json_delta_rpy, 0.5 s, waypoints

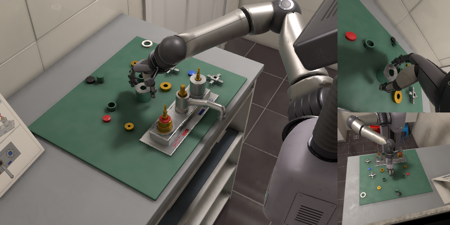R 529 -231 45, 0 0 -100, 94 -35 0, 62, tips 12 2 105, 20 76 105, 5 77 106, -9 34 55. Camera 148 544 815, 26 -66 -71, -93 -37 1

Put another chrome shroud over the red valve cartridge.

{"arm": {"position": {"x": -0.1, "y": 0.0, "z": -2.1}, "rotation": {"roll": -0.1, "pitch": 0.0, "yaw": 0.0}, "grip": 0.50, "thumb": {"thumb_x": 0.0, "thumb_y": 11.2, "thumb_z": 0.0}, "index": {"index_x": 0.0, "index_y": -12.3, "index_z": 0.0}, "middle": {"middle_x": 0.0, "middle_y": -12.3, "middle_z": 0.0}, "ring": {"ring_x": 0.0, "ring_y": 0.0, "ring_z": 0.1}}}
